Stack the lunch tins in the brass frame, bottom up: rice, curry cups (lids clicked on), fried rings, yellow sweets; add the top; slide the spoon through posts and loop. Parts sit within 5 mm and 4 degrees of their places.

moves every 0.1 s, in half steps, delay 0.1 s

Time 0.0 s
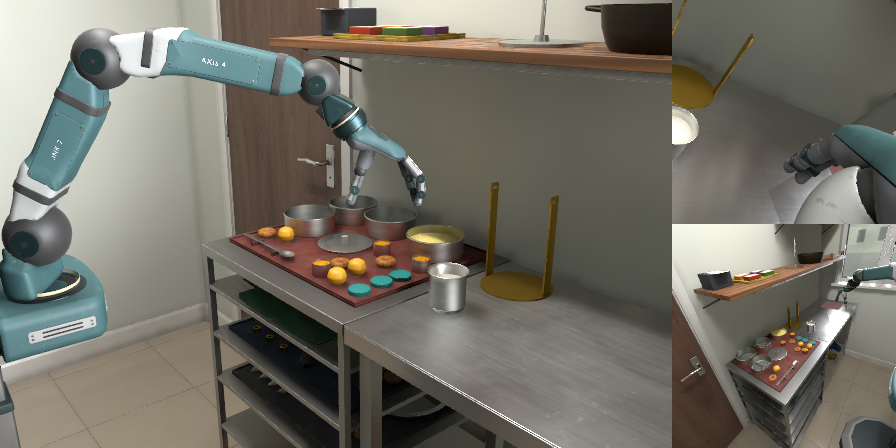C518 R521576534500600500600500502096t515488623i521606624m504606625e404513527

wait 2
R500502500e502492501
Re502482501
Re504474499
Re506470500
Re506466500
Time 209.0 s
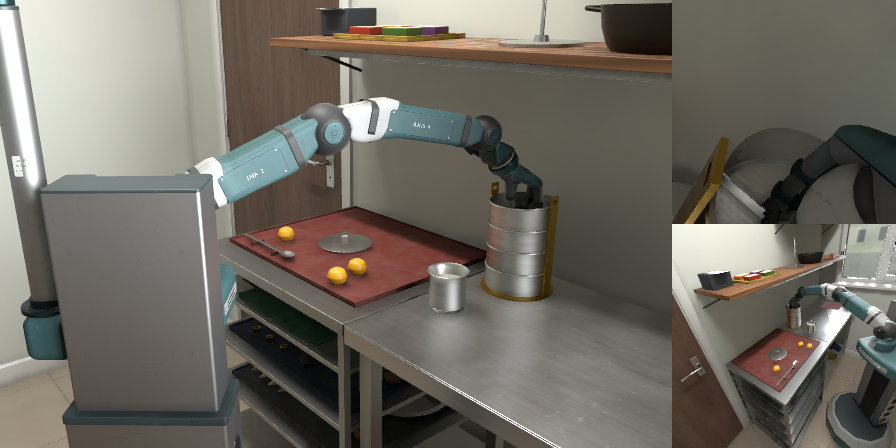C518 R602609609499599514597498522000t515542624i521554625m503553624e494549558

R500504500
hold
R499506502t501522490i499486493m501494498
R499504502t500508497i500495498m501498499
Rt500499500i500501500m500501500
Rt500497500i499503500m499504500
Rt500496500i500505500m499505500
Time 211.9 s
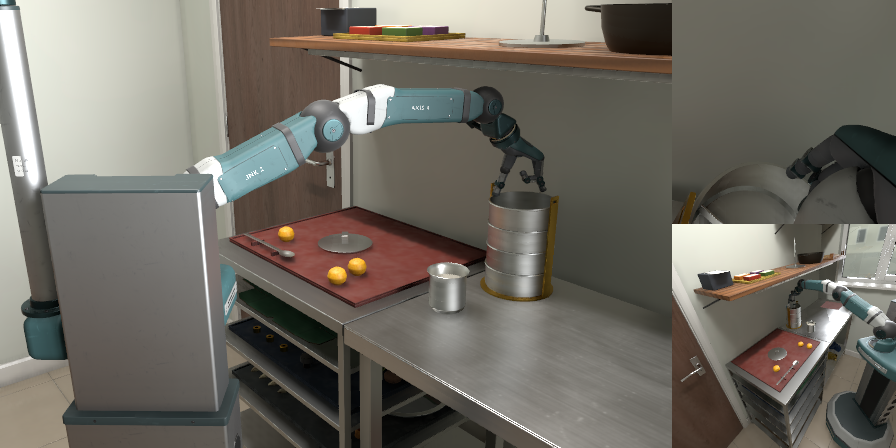C518 R602594610499599514597498522070t515488623i516603625m506543575e494548558

R479494499504502499500t500511501i500488500
R458490499509506499500t500515501
R434486497511510499500t499513500i499488500
R414488499515510501500t499512500i499493500
R403494502517512499500t500506500i500493500
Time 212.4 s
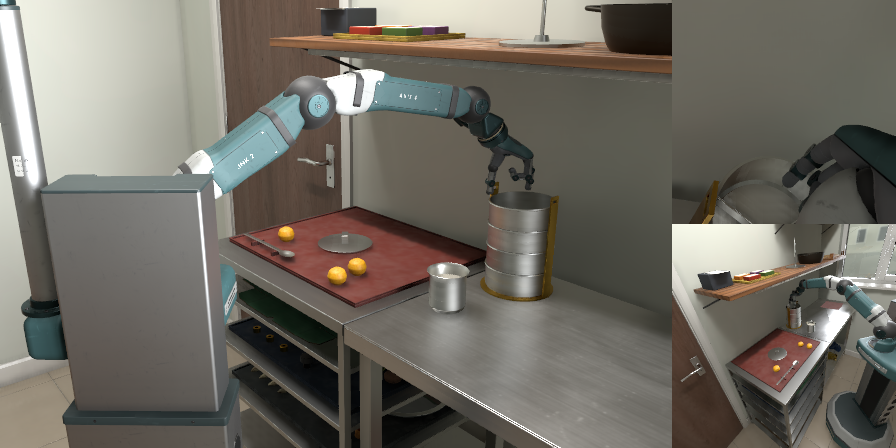C518 R589591610501598522599495516044t515505624i515586625m506543574e481528555

R398504502516512501500t500506500i500496500
R400518503516510503500t501508500i501491500m500500499
R403528508516508503500t500503500i500499500m500500501
R406538511516506503500t500507500i500492500m500500499
R408544512516506503500t500498500i500503500m500500501
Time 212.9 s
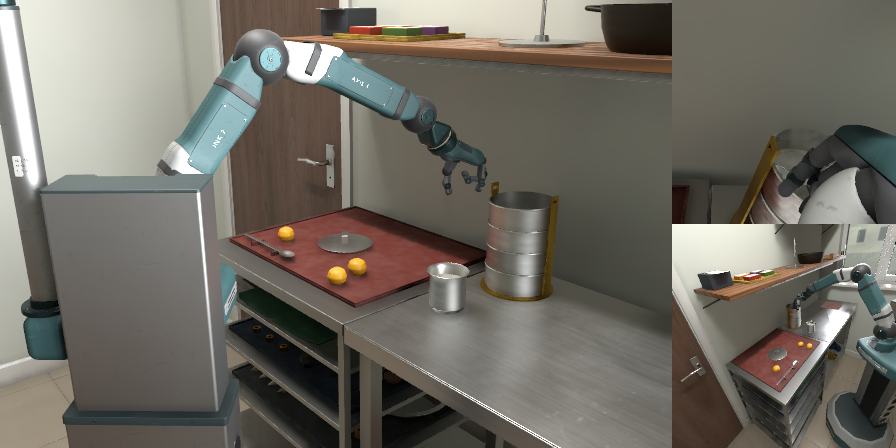C518 R566595611504593536600493507033t515513624i515580625m506543574e462512550

R410550513516504503500t500498500i500503500
R413554514516504503500
R415558514516502503500
R415558516514502502500
R415560514513500504500
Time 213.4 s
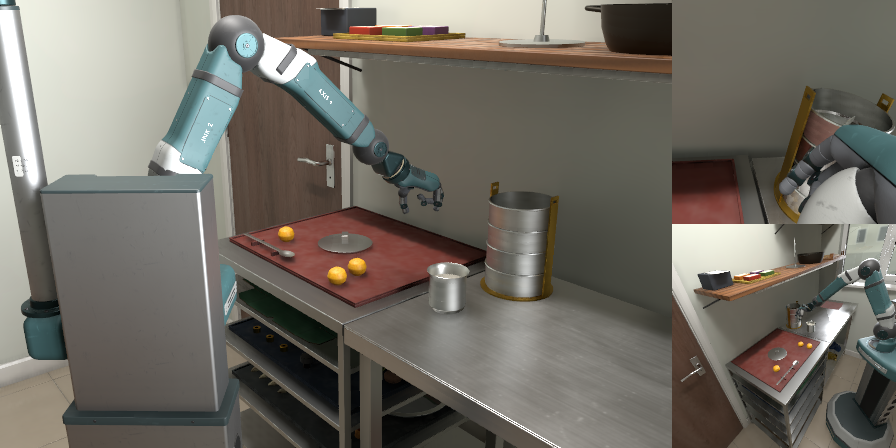C518 R542609615504587549600494502036t515512624i515582625m506543575e455509550

R417562515513500504500
R417562515513500504500
R418560513513498504500
R424554513513498504500
R431550511511498504500
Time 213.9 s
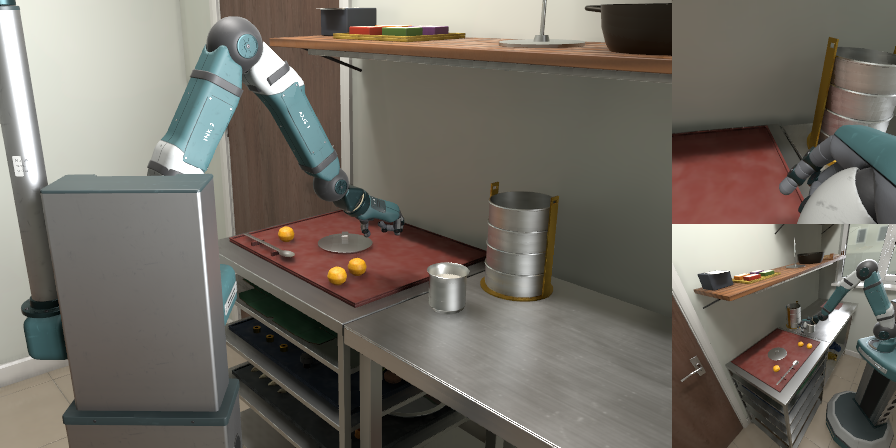C518 R521624619501580560600497502036t515512624i515582625m506543575e455511555

R446540510509498505500
R461528508507498504500
R479514506
hold
R497500501
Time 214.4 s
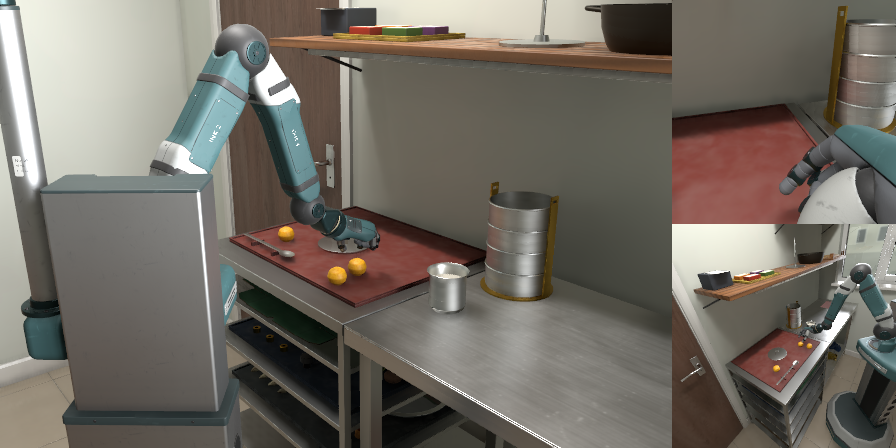C518 R510632620498576565600500503036t515512624i515582625m506543575e457513560

hold
hold
hold
R502514501
R500530500
R500540500
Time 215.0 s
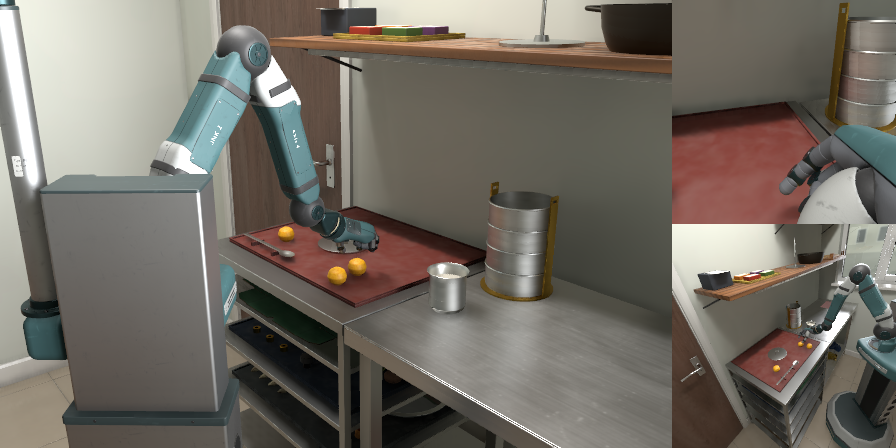C518 R510635621498576565600500503036t515512624i515582625m506543575e459515561

R500542500
R500538500
R500528500
R501516498
hold
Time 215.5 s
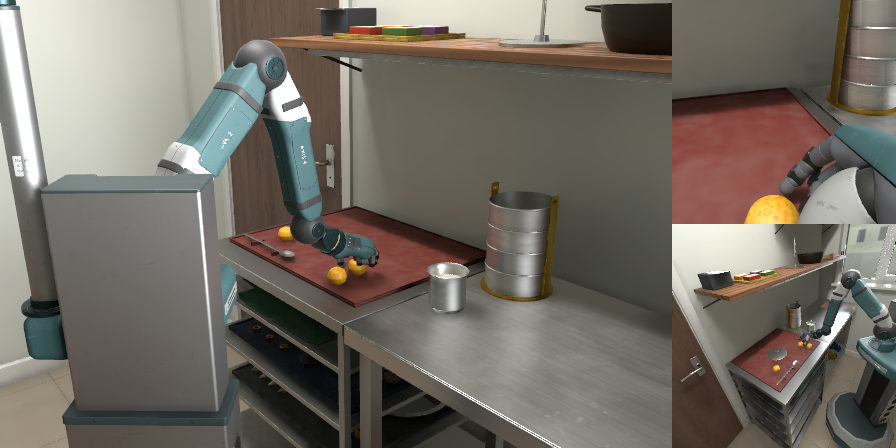C518 R510643621498576565600500503036t515512624i515582625m506543575e464521567

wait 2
Rt500505500i500495500
hold
Rt500505500i500495500
Rt500504500i500495500
Rt500504500i500496500
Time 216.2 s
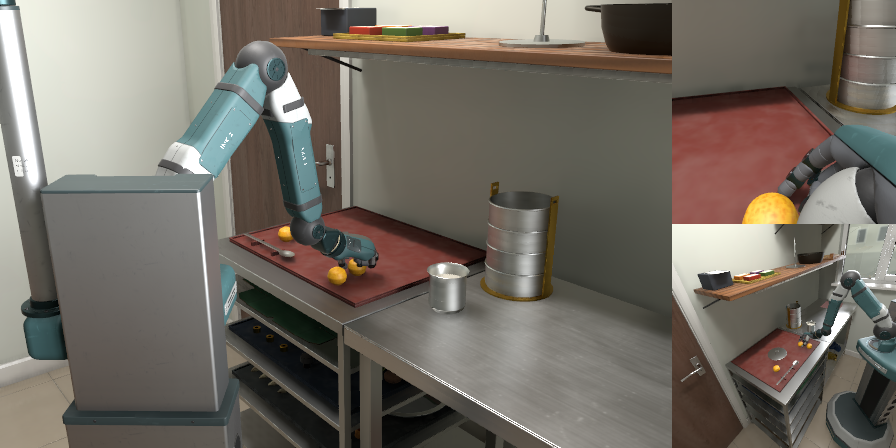C518 R510643621498576565600500503029t515516624i515577625m506543575e465521567

Ri500495500
Rt500502500i500498500m500500499
Rt500506499i500494499m500500498
Rt501510498i501491498m500500497
Ri501490498m500500497
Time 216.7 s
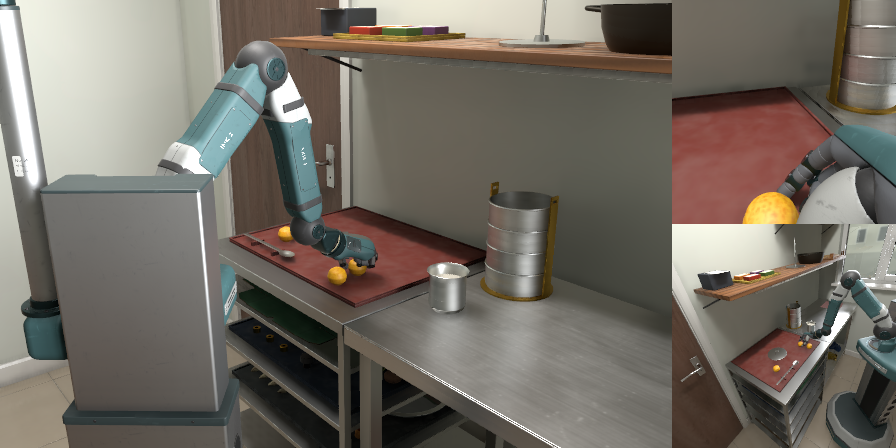C518 R510643621498576565600500503026t515518624i515574625m506544573e465521567

Rt500511498i501489498m500500497
Rm500500497
Rm500500497
Rm500500497
hold
R502490501m500500497
R506476500
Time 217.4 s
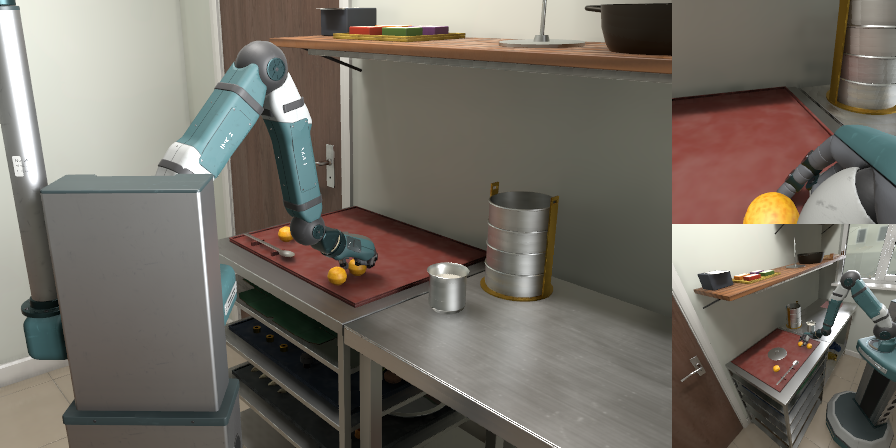C518 R510643621498576565600500503025t515518624i515574625m506544567e464520566

R520462496500504500500m500500497
R540454494500506500500
R561448493500510500500
R575440489500512500500m500501498
R582434487500514500500
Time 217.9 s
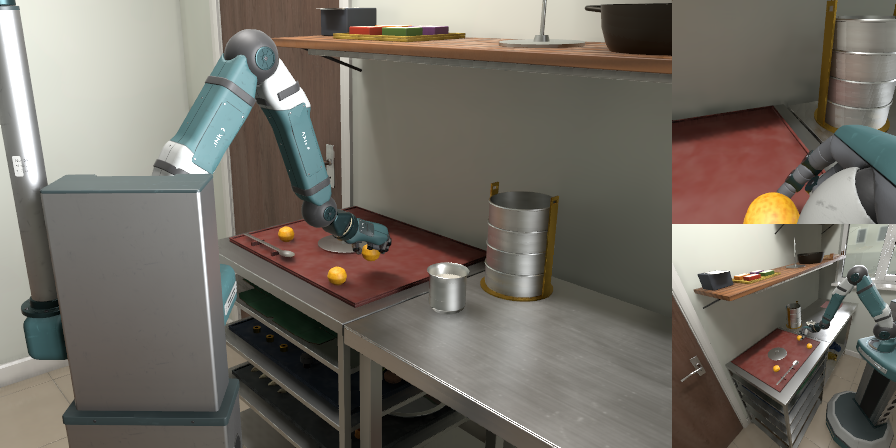C518 R522630619503576565600500496025t515518624i515574625m506544564e460514558

R585430484500514500500
R585430484500512500500
R586432482499512497500
R584432481501512498500
R584432481500512500500
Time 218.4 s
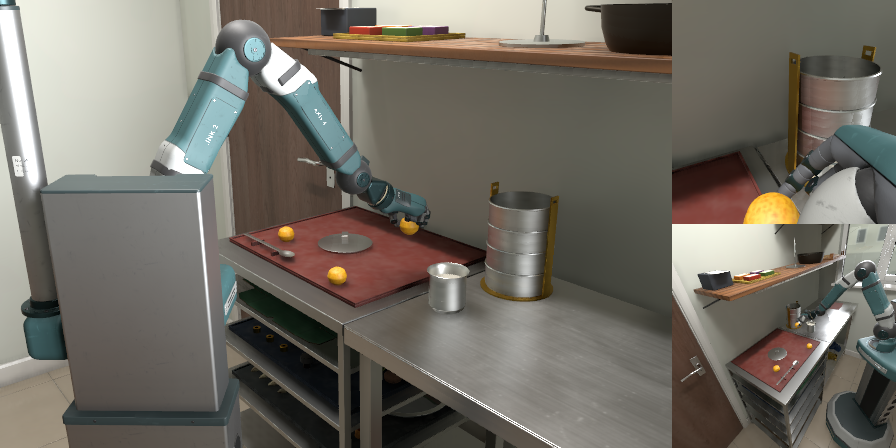C518 R545612615510576564599500485026t515518624i515574625m506545563e459511551

R587432480500512500500
R588432481501510498500
R588436481501510498500
R590442481500510500500
R594450482500510500500
